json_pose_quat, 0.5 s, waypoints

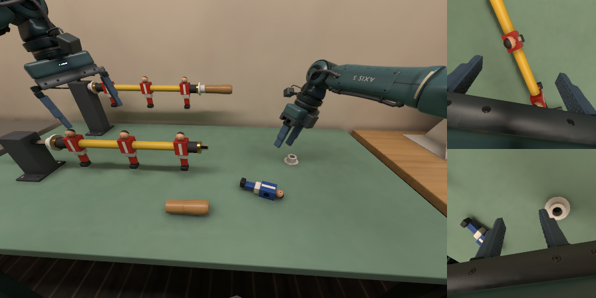R 598 -157 92, -1 28 -96, 60 -76 -23, 51. L 500 350 219, 5 -21 -98, -80 58 -17, 110. Base. Head 4 33. Camera 118 6 373, 83 5 -55, 7 -100 0
{"right": {"position": [0.598, -0.157, 0.092], "rotation": [0.138, -0.938, -0.315, -0.042], "gripper": 0.051}, "left": {"position": [0.500, 0.350, 0.219], "rotation": [0.026, 0.447, -0.888, 0.108], "gripper": 0.110}, "base": [0.000, 0.000, 0.000], "head": [0.065, 0.580]}

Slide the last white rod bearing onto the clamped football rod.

{"right": {"position": [0.617, -0.202, 0.069], "rotation": [0.002, -0.945, -0.327, -0.004]}, "head": [0.065, 0.578]}
